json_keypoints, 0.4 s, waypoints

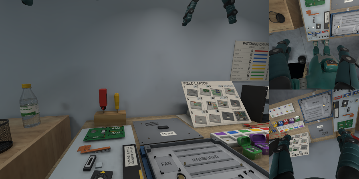R 561 -235 484, 0 0 -100, 0 100 0, 126, tips 0 -75 146, 12 74 147, -12 74 147. L 411 156 460, 1 0 -100, 0 -100 0, 126, tips 0 75 145, 12 -74 147, -12 -74 147. Base. Head 1 8. Camera 198 3 299, 99 2 -14, 2 -100 0
{"right": {"points": [560.4, -235.3, 604.3, 560.6, -308.4, 484.3, 560.8, -162.3, 484.3], "thumb": [0.0, -74.9, 145.6], "index": [11.5, 73.6, 146.7], "middle": [-11.5, 73.6, 146.7]}, "left": {"points": [410.0, 156.8, 580.2, 410.6, 83.3, 460.5, 410.8, 229.4, 460.0], "thumb": [0.0, 75.1, 145.4], "index": [11.5, -74.0, 146.6], "middle": [-11.5, -74.1, 146.5]}, "base": [0.0, 0.0, 0.000], "head": [0.025, 0.140]}

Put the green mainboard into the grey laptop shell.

{"right": {"points": [560.2, -236.1, 604.5, 560.6, -308.8, 484.3, 560.7, -162.7, 484.7]}, "left": {"points": [410.0, 156.3, 580.5, 410.5, 83.0, 460.7, 410.7, 229.1, 460.4]}, "base": [34.4, -66.5, 0.054]}
